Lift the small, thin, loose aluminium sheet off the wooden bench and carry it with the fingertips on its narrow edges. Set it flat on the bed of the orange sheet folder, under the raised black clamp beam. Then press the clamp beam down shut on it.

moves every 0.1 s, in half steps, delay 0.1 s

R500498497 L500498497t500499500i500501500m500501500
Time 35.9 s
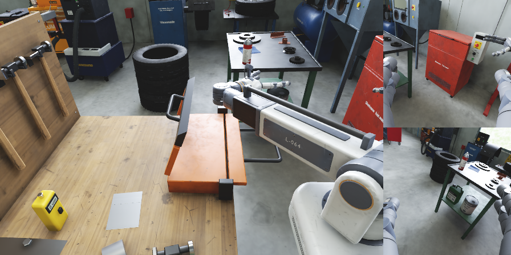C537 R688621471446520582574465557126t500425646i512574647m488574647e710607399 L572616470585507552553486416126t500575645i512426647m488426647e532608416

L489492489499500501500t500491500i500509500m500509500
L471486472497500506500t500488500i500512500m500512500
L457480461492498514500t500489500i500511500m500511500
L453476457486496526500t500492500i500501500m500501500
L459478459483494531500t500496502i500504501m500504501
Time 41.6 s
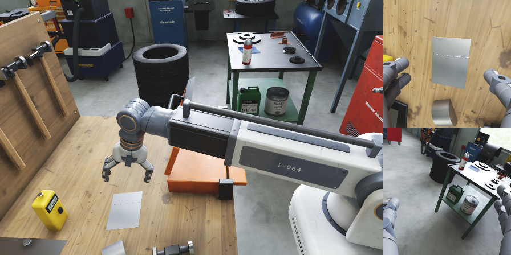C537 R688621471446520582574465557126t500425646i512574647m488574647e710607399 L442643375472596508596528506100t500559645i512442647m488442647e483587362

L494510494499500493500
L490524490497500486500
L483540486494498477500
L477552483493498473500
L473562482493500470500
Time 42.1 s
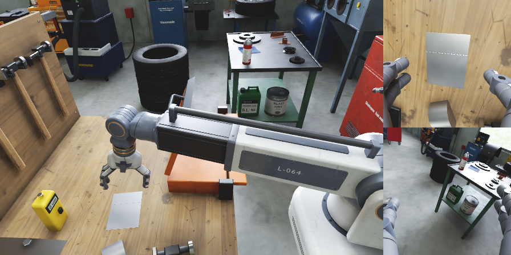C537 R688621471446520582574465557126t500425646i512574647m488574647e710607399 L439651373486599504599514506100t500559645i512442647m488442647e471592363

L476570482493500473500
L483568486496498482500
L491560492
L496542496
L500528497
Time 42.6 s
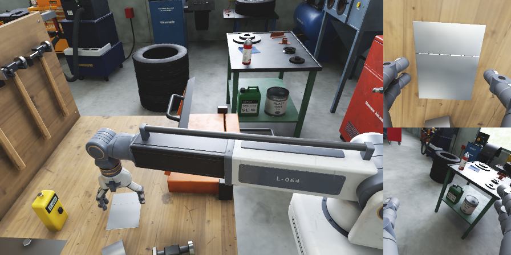C537 R688621471446521582574465557126t500425646i512574647m488574647e710607399 L435668370500600500600500506100t500559645i512442647m488442647e459605363

L501520499
L501518499
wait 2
L500506500
hold
Lt500494500i500505500m500505500
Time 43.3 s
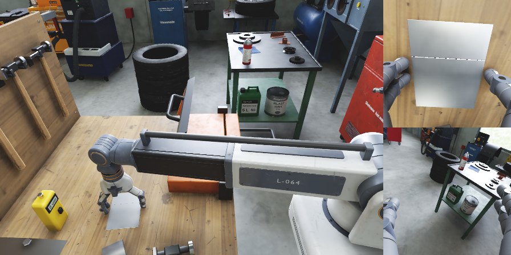C537 R688621471446520582574465557126t500425646i512574647m488574647e710607399 L435671370500600500600500506100t500559645i512442646m488442646e459608363

Lt500486500i500512500m500513500
Li500513500
Li500513501m500513501
Li500513501m500513501
hold
Lt500494501i500505500m500505500
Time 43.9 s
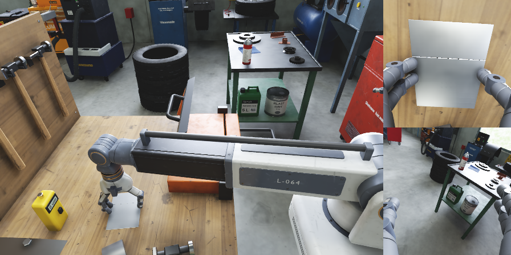C537 R688621471446520582574465557126t500425646i512574647m488574647e710607399 L435671370499600500600501506077t500549645i512454647m488454647e459607363

Lt500496501i500499500m500499500
Lt500500501i500502500m500503500
Lt500497500i500506500m500506500
Lt500495500i500508500m500509500
Li500508500m500508500
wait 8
L506486503
L507460507
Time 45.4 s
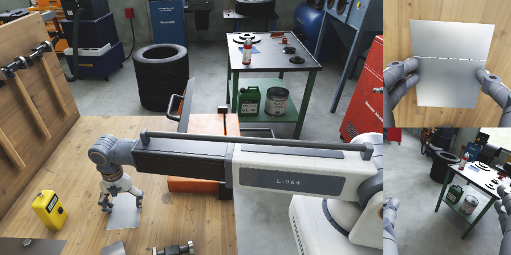C537 R688621471446520582574465557126t500425646i512574647m488574647e710607399 L435671370499600500600501506076t500548645i512454647m488454646e459607363

L511426517500502503500
L516406524501506507500
L522396529504510516500
L524396532507512521500
L529396536507518524500
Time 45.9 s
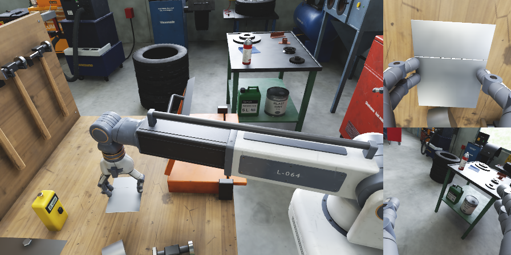C537 R688621471446520582574465557126t500425646i512574647m488574647e710607399 L438650376492600503600508501076t500549646i512456647m488456647e469588366

L529398536506522525500
L531404536504526524500
R501498499 L531408536503528523500
L534406539502530518500
L537406542499532516500
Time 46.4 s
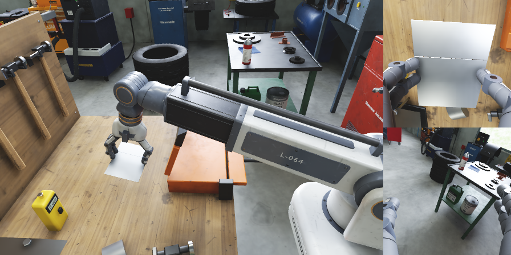C537 R688621471446520582574465557126t500425646i512574647m488574647e710607399 L446624386472595511593530480076t500549646i512456647m488456647e487570370

L540406545496532510500
L543408545496532504500
L547410546493532501500
L551414548493532501500
L558420549494532503500
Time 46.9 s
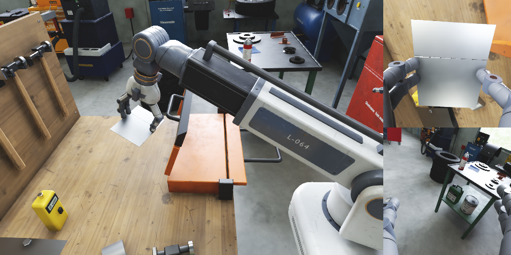C537 R688621471446520582574465557126t500425646i512574647m488574647e710607399 L457600398470594516581534453076t500549646i512456647m488456647e497551378

L567426549496532501500
L577438550494532500500
L584452549494532500500
L592472546496532501500
L598490543497532500500
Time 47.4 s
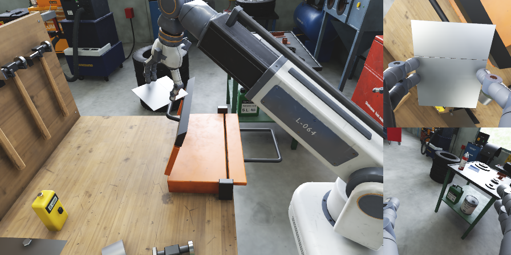C537 R688621471446521582574465557126t500425646i512574647m488574647e710607399 L477584411474594520563532429076t500549646i512456647m488456647e512539386

L599508539497534500500
L599524536496534499500
L598538532496532501500
L594550527496532501500
L587560523496534501500
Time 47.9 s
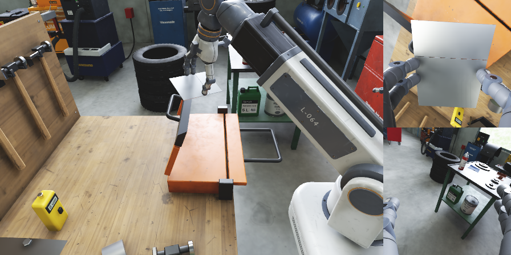C537 R688621471446521582574465557126t500425646i512574647m488574647e710607399 L504590421479595523539530413076t500549646i512456647m488456647e532547391

L579568522494534500500
L574574519490532496500
L565580519487532493500
L553588518483530492500
L538594518480528492500
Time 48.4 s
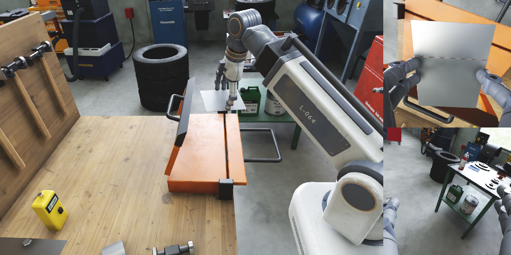C537 R688621471446521582574465557126t500425646i512574647m488574647e710607399 L524610426487597520511521403076t500549646i512456647m488456647e544563396

L516598518479526490500
L495602517480522489500
L475602514483516489500
L463598512486512492500
L462586507491506494500
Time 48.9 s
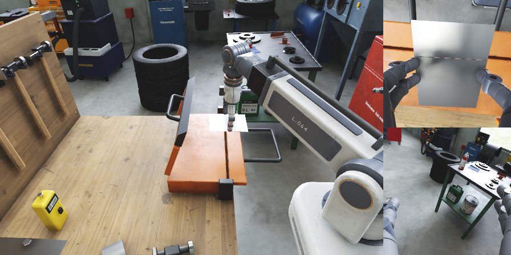C537 R688621471446521582574465557126t500425646i512574647m488574647e710607399 L524638431499600503492503400076t500549646i512456647m488456647e536583408

L469572503496502499500
L480554500
L490540499500500500500
L496528499
L499520499
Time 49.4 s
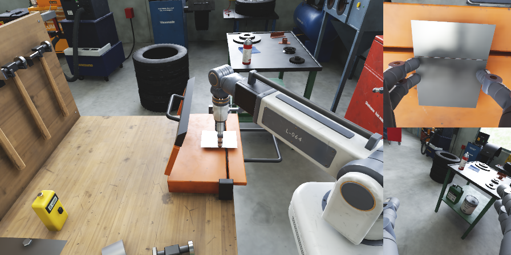C537 R688621471446521582574465557126t500425646i512574647m488574647e710607399 L518654432500600500490500400076t500549646i512456647m488456647e531594410

hold
L501504499
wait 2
Lt500494500i500505500m500505500
L501502499t500498500i500499500m500499500
Lt500502500i500494500m500494500
L501500499t500504500i500492500m500492500
L500498500t500505500i500491500m500491500
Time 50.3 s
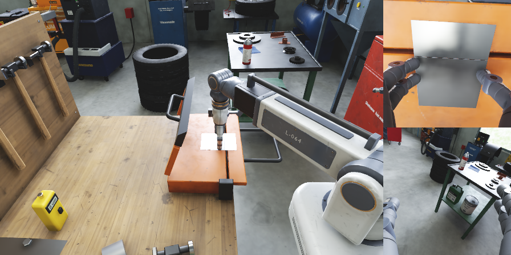C537 R688621471446520582574465557126t500425646i512574647m488574647e710607399 L518656432500600500490500400076t500549646i512456647m488455647e531595410

L500494500t500505500i500492500m500493500
L501478499
L501462499i500499500m500499500
L501446499t500499500i500502500m500501500
L501440499
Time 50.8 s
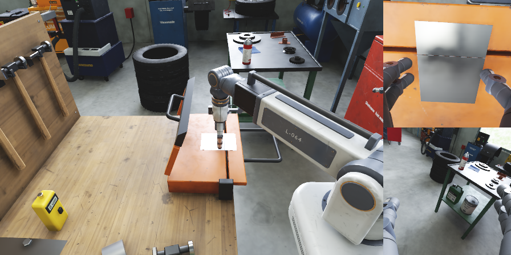C537 R688621471446520582574465557126t500425646i512574647m488574647e710607399 L518652432500600500490500400091t500554646i512446647m488446647e531592410

L500458497
Lm500501500
hold
hold
hold
L497472497501504501500t500496500i500504500m500504500
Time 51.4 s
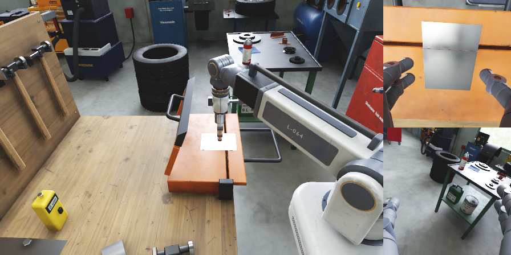C537 R688621471446521582574465557126t500425646i512574647m488574647e710607399 L518644432500600500490500400089t500553646i512448647m488448647e531585410

L494446494503510503500t500489500i500512500m500512500
L493430493506518506500t500489500i500512500m500512500
L491428492507528507500t500491500i500512500m500512500
L491432492509532508500t500495500i500512500m500512500
L491442492510534510500t500496500i500512500m500512500
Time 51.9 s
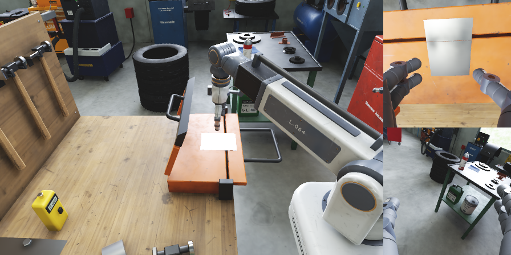C537 R688621471446520582574465557126t500425646i512574647m488574647e710607399 L516631431497600504478503403067t500543646i512459647m488459647e532575408

L491448494509534511500t500494500i500512500m500512500
L491448494509534511500t500489500i500505500m500505500
L490448496507534513500t500488500i500505500m500505500
L487448496507534513500t500496499i500504499m500504499
L484450496506534514500t500490497i500511497m500512497
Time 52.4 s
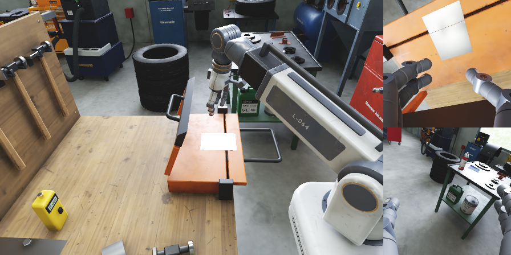C537 R688621471446520582574465557126t500425646i512574647m488574647e710607399 L513616430489598515445507417041t500530646i512472647m488472647e533563401

L482450496507534515500t500497500i500502500m500502500
L479452496507534513500t500489498i500506499m500505499
L475454497506534511500t500501501i500495501m500495501
L466458500504534513500t500502501i500496501m500496501
L460462500503536511500
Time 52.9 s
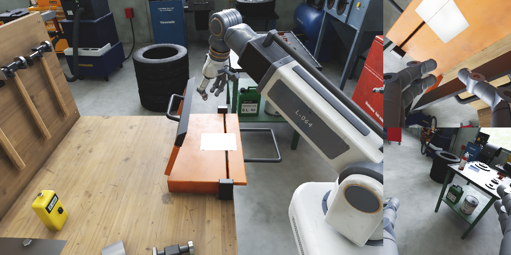C537 R688621471446520582574465557126t500425646i512574647m488574647e710607399 L507603430484596525421503438029t500523644i512478646m488477646e530555396

L453470499500536508500
L449480498499536507500
L446488498499536504500
L445494496499538504500
L443500495499538504500
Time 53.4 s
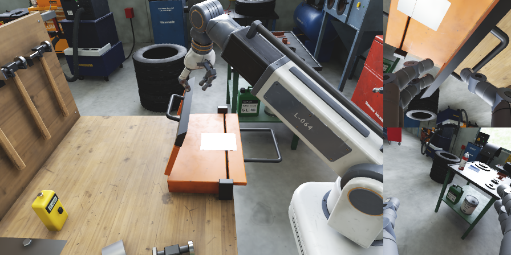C537 R688621471446520582574465557126t500425646i512574647m488574647e710607399 L494598430488595530405498468035t500527645i512474647m488474647e516550395

L445508496499536504500
L445520499499536504500
L445534502500536503500
L452554509499530501500
L461568515499520501500
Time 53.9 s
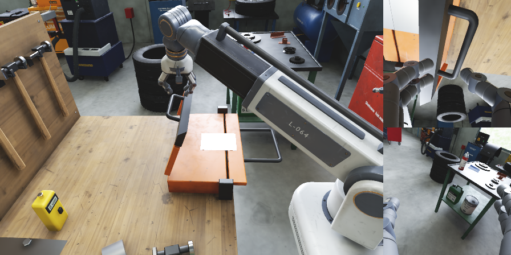C537 R688621471446520582574465557126t500425646i512574647m488574647e710607399 L480604430496595532400496501035t500527645i512474647m488474647e499556397

L478564517501510501500
L490546513501504501500
L499524507
L500516503
Li500494501
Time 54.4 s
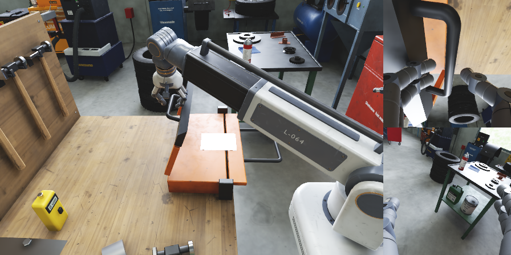C537 R688621471446520582574465557126t500425646i512574647m488574647e710607399 L475616434499595532400496508033t500527645i512479645m488474647e495565399

Li500493502
L510500498i500492502
L531506497501498504500i500491502
L555514495503498506500i500489501
L576526494504498510500i500486502m500496501
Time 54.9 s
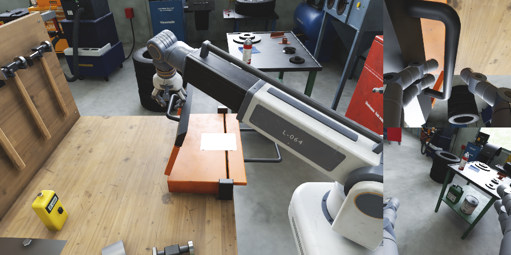C537 R688621471446521582574465557126t500425646i512574647m488574647e710607399 L476616434497594533400495508030t500527645i512481646m488477646e497565399

L583532495504498513500i500484502
L583540495504498513500i500483502m500495501
L578546495504498513500i500481502
L572552495503498511500i500480502m500499500
L564558495502498510500i500480502m500501500
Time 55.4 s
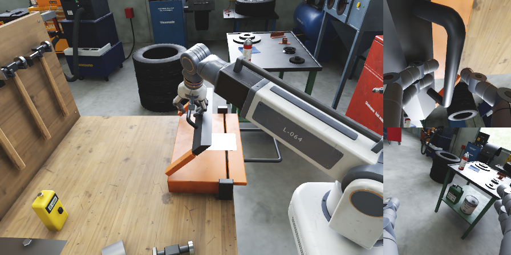C537 R688621471446521582574465557126t500425646i512574647m488574647e710607399 L495626432487592536401484506034t500527645i512478646m488473647e522577392

L551558497496498507500
L540558497492498503500i500484502
L527548498492498500500
L518538498493498501500
L513530498494498500500i500494501
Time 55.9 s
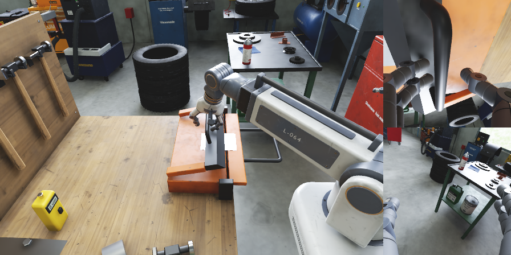C537 R688621471446521582574465557126t500425646i512574647m488574647e710607399 L505640431483593532402480506039t500527645i512467647m488474647e531586393

L510530498496498499500i500497501
L507530499496500499500i500500501
L507528499i500501501
L504516499497500500500i500508500
Li500507500
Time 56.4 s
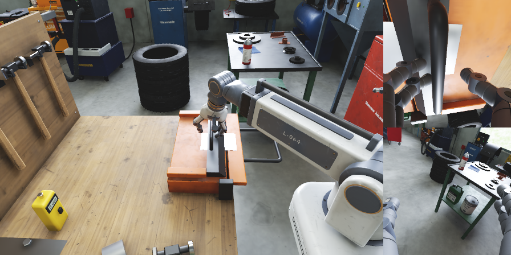C537 R688621471446520582574465557126t500425646i512574647m488574647e710607399 L508647431484595528402482506039t500527645i512468646m488474647e533591395

Li500506501
Li500506501
L496504499t500505500i500499502m500495500
L503490497t500514500i500487502m500487500
L508472494t500517500i500479501m500484499
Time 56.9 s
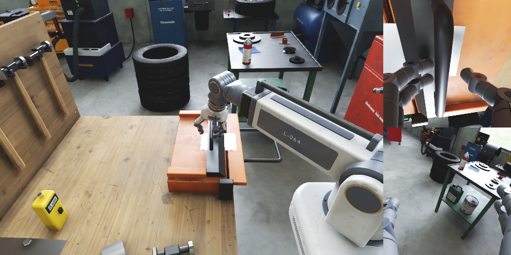C537 R688621471446520582574465557126t500425646i512574647m488574647e710607399 L508648431484595527402482506036t500527646i512475646m488473647e532591395

L511452491t500513500i500479500
L508438489i500491499
L511426486i500499499m500497500
L514416483
L517414483
